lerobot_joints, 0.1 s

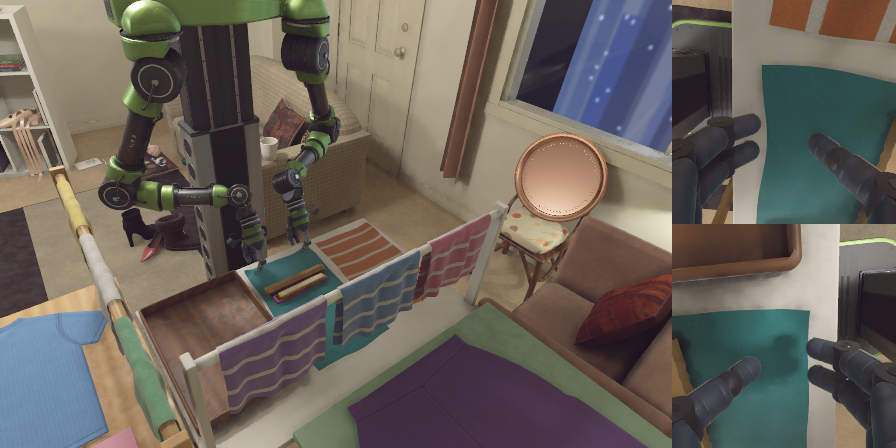R joints -61 -33 122 -37 -71 -112, 232 -75 47, 0 0 -100, -100 0 0, 36, tips 0 -27 145, 12 26 146, -12 26 146. L joints -58 -36 124 -36 -68 -114, 231 97 48, 0 0 -100, 100 1 0, 36, tips 0 27 146, 12 -26 147, -12 -26 147. Torso joints 661. Base. Camera 1213 -531 1004, -63 50 -59, 60 80 5
{"right_j1.pos": -61.3, "right_j2.pos": -33.2, "right_j3.pos": 122.2, "right_j4.pos": -36.7, "right_j5.pos": -71.3, "right_j6.pos": -112.3, "right_grip.pos": 28, "right_thumb_x.pos": 0.0, "right_thumb_y.pos": -27.2, "right_thumb_z.pos": 145.4, "right_index_x.pos": 11.5, "right_index_y.pos": 25.6, "right_index_z.pos": 146.4, "right_middle_x.pos": -11.5, "right_middle_y.pos": 25.5, "right_middle_z.pos": 146.4, "left_j1.pos": -57.6, "left_j2.pos": -36.3, "left_j3.pos": 123.7, "left_j4.pos": -36.3, "left_j5.pos": -67.9, "left_j6.pos": -114.0, "left_grip.pos": 28, "left_thumb_x.pos": 0.0, "left_thumb_y.pos": 26.7, "left_thumb_z.pos": 145.6, "left_index_x.pos": 11.5, "left_index_y.pos": -25.8, "left_index_z.pos": 146.7, "left_middle_x.pos": -11.5, "left_middle_y.pos": -25.9, "left_middle_z.pos": 146.8, "t1.pos": 660.8, "forward.pos": 0.0, "left.pos": 0.0, "turn_left.pos": 0.0}

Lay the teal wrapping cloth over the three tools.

{"right_j1.pos": -61.2, "right_j2.pos": -33.2, "right_j3.pos": 121.9, "right_j4.pos": -36.8, "right_j5.pos": -71.1, "right_j6.pos": -112.2, "right_grip.pos": 29, "right_thumb_x.pos": 0.0, "right_thumb_y.pos": -27.5, "right_thumb_z.pos": 145.8, "right_index_x.pos": 11.5, "right_index_y.pos": 25.1, "right_index_z.pos": 146.3, "right_middle_x.pos": -11.5, "right_middle_y.pos": 25.1, "right_middle_z.pos": 146.3, "left_j1.pos": -57.4, "left_j2.pos": -36.3, "left_j3.pos": 123.5, "left_j4.pos": -36.2, "left_j5.pos": -67.7, "left_j6.pos": -114.1, "left_grip.pos": 29, "left_thumb_x.pos": 0.0, "left_thumb_y.pos": 26.9, "left_thumb_z.pos": 145.6, "left_index_x.pos": 11.5, "left_index_y.pos": -26.2, "left_index_z.pos": 146.8, "left_middle_x.pos": -11.5, "left_middle_y.pos": -26.3, "left_middle_z.pos": 147.2, "t1.pos": 660.8, "forward.pos": 0.0, "left.pos": 0.1, "turn_left.pos": 0.0}
